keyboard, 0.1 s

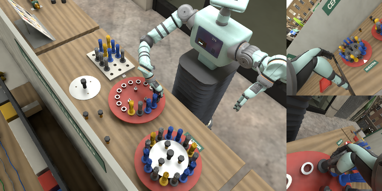R 138 1171 876, 0 100 -2, 75 -1 -66, 17, tips 11 24 103, 19 54 104, 4 55 102. L 475 832 592, 0 100 0, 78 0 63, 81, tips 13 10 103, 18 -89 104, 3 -90 105. Base. Camera 1291, 4 80 59, 100 -4 0

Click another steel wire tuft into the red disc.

R> a1 r5 s1 x15 L> a1 s1
